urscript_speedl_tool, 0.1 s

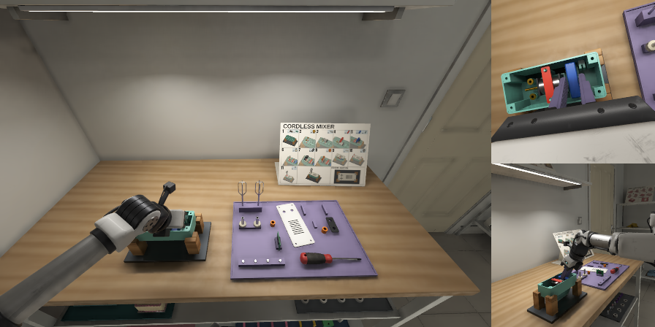R -227 513 369, -1 85 53, 100 0 1, 22. Base. Camera 637, 0 60 80, 100 0 0

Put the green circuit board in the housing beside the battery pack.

speedl(in_tool([0.031, 0.001, -0.050, 0.00, 0.00, 0.00]), a=5)
rq_move(204)
set_base([0.000, 0.000, 0.00])
